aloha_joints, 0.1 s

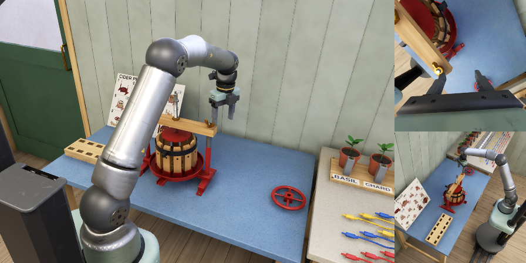R joints 15 31 8 81 -4 69 -67, 608 -100 301, 0 1 -100, 86 -51 0, 70. Torso joints 504. Base. Camera -347 -399 832, 79 34 -51, 40 -92 2
[0.270, 0.543, 0.140, 1.406, -0.072, 1.199, -1.161, 0.63, 0.504, 0.000, 0.000, 0.000]

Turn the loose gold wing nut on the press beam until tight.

[0.282, 0.502, 0.156, 1.476, -0.076, 1.171, -1.214, 0.63, 0.504, 0.000, 0.000, 0.000]
